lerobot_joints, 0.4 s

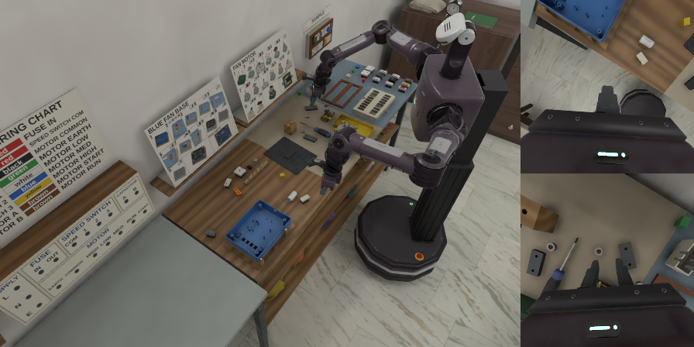R joints 95 55 -117 80 -55 0 114, 586 -374 92, 25 1 -97, 3 -100 0, 31. L joints 121 65 -119 101 -79 3 119, 512 374 238, 20 7 -98, -7 -99 -8, 0. Torso joints 764. Base. Camera 562 1321 1440, 14 -64 -76, -99 -14 -6
{"right_j1.pos": 94.9, "right_j2.pos": 55.1, "right_j3.pos": -116.5, "right_j4.pos": 80.1, "right_j5.pos": -54.7, "right_j6.pos": 0.5, "right_j7.pos": 114.4, "right_grip.pos": 28, "left_j1.pos": 120.8, "left_j2.pos": 64.8, "left_j3.pos": -119.5, "left_j4.pos": 101.0, "left_j5.pos": -78.9, "left_j6.pos": 2.6, "left_j7.pos": 119.4, "left_grip.pos": 0, "t1.pos": 763.7, "forward.pos": 0.0, "left.pos": 0.0, "turn_left.pos": 0.0}

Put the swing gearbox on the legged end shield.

{"right_j1.pos": 94.6, "right_j2.pos": 65.0, "right_j3.pos": -113.8, "right_j4.pos": 80.7, "right_j5.pos": -56.2, "right_j6.pos": -4.1, "right_j7.pos": 122.2, "right_grip.pos": 28, "left_j1.pos": 120.7, "left_j2.pos": 64.8, "left_j3.pos": -119.5, "left_j4.pos": 100.9, "left_j5.pos": -78.8, "left_j6.pos": 2.5, "left_j7.pos": 119.4, "left_grip.pos": 0, "t1.pos": 763.8, "forward.pos": 0.0, "left.pos": -0.1, "turn_left.pos": 0.0}
